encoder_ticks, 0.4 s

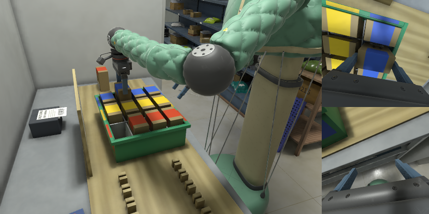R joints -31 11 -27 135 -22 -71 28, 382 -97 37, 57 0 -82, 0 -100 0, 110. L joints 63 37 -83 109 67 -88 83, 681 83 171, 0 0 -100, 22 -98 0, 94. Torso joints 864. Base. Camera 681 1011 597, -16 -85 -50, -98 17 2
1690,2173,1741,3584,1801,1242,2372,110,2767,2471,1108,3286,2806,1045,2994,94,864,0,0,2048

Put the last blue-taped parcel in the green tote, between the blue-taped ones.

1689,2174,1741,3583,1801,1244,2373,110,2742,2466,1095,3263,2779,1072,2985,87,864,0,0,2048
